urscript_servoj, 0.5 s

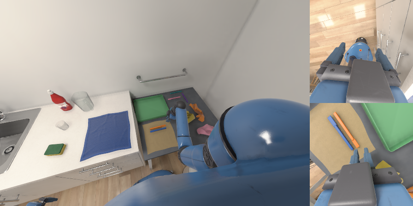R joints 26 7 97 18 -100 -79, 480 -334 866, 18 25 -95, 83 -55 1, 18. L joints 60 -1 110 0 -109 -2, 251 515 877, 0 0 -100, 85 -53 0, 94. Torso joints 730. Base. Head -25 50. Camera 100 -32 1651, 58 -27 -77, -42 -91 0
servoj([0.4516, 0.1259, 1.6843, 0.3173, -1.7447, -1.3763]) # right
rq_move(206) # right
servoj([1.0515, -0.0112, 1.9195, 0.0000, -1.9078, -0.0399]) # left
rq_move(0) # left
set_torso([0.730])
set_base([0.000, 0.000, 0.0000])
set_head([-0.4349, 0.8713])

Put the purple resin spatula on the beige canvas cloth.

servoj([0.5772, 0.1940, 1.6598, 0.3510, -1.7151, -1.1702]) # right
set_base([0.000, 0.000, -0.0001])
set_head([-0.4322, 0.8732])
